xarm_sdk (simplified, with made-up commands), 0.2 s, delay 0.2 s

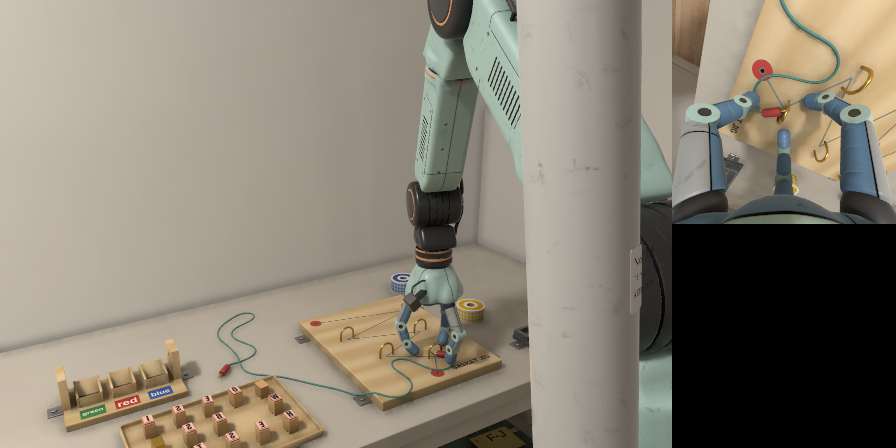R 352 -240 37, -6 1 -100, 97 -25 -6, 55, tips 0 -39 147, 29 17 147, -29 16 147. Base. Camera -174 483 548, 69 -65 -31, -69 -72 -2
arm.set_servo_cartesian([352.2, -240.2, 36.8, -176.3, 0.2, 75.3])
arm.set_gripper_position(327)
arm.move_thumb(0.0, -39.2, 146.9)
arm.move_index(29.4, 16.9, 147.0)
arm.move_middle(-28.7, 16.3, 146.8)
base.move(0.0, 0.0, 0.0)

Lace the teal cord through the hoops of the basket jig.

arm.set_servo_cartesian([333.3, -238.2, 36.6, -176.4, 0.2, 81.5])
arm.move_thumb(0.0, -39.0, 146.9)
arm.move_index(29.9, 17.1, 147.1)
arm.move_middle(-29.1, 16.5, 146.9)
